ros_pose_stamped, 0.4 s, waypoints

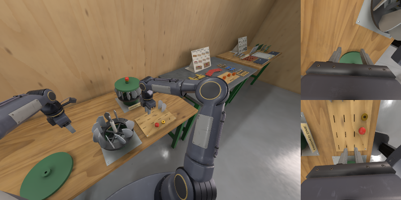R 497 -176 152, 0 0 -100, -95 -30 0, 20. L 513 284 176, 0 -1 -100, -86 -51 1, 60. Base. Camera 52 -29 672, 70 -26 -66, -35 -94 0
right_pose: {position: {x: 0.4968, y: -0.1757, z: 0.1519}, orientation: {x: 0.805, y: -0.593, z: -0.001, w: 0.001}}
right_gripper: {position: 0.0201}
left_pose: {position: {x: 0.5133, y: 0.2841, z: 0.1765}, orientation: {x: 0.868, y: -0.496, z: 0.002, w: 0.005}}
left_gripper: {position: 0.0601}
base: {forward: 0.0000, left: 0.0000, turn_left: 0.000}

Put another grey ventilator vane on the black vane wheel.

right_pose: {position: {x: 0.5581, y: -0.3069, z: 0.1039}, orientation: {x: 0.793, y: -0.610, z: 0.001, w: 0.000}}
left_pose: {position: {x: 0.5130, y: 0.2842, z: 0.1764}, orientation: {x: 0.868, y: -0.496, z: 0.001, w: 0.004}}
base: {forward: 0.0000, left: -0.0001, turn_left: 0.000}
